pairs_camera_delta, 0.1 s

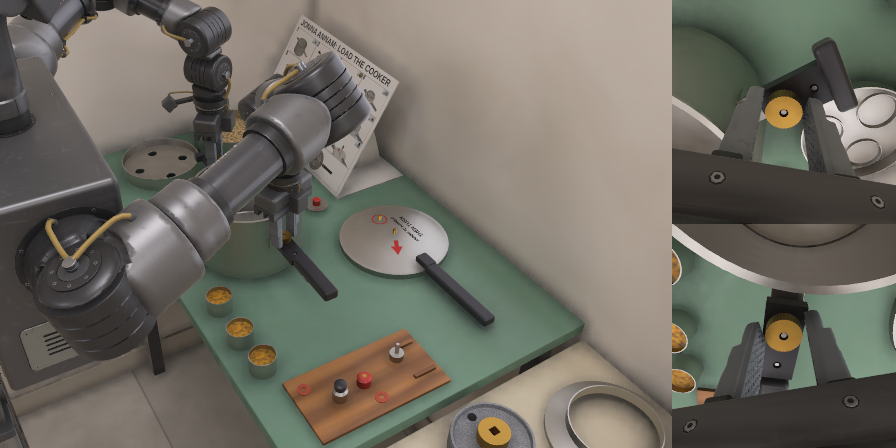R -97 21 1341, -3 78 62, 58 -49 65, 33. L -260 -142 1539, -4 78 62, 14 -61 78, 33. Base. Camera 988, 3 -78 -62

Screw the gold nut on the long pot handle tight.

R: position x=+0 y=+1 z=+0 rotation rx=+0.0 ry=+0.1 rz=+0.1 grip=-33 | L: position x=+0 y=-1 z=+0 rotation rx=+0.0 ry=+0.1 rz=+0.0 grip=-33 | base forward=+0 left=+0 turn_left=+0.0
